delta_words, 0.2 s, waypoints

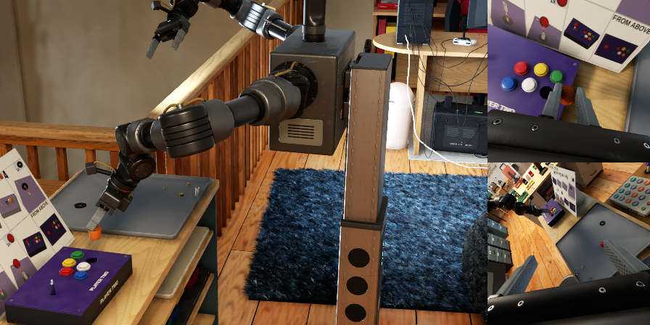R -262 486 2285, -30 57 -77, -75 36 55, 110. L -378 785 1641, -57 82 5, 8 -1 100, 23. Camera 1784, 0 36 93, 100 0 0

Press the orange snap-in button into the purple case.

R right 0 L left 4 down 17 near 38 ccw 4 close 23
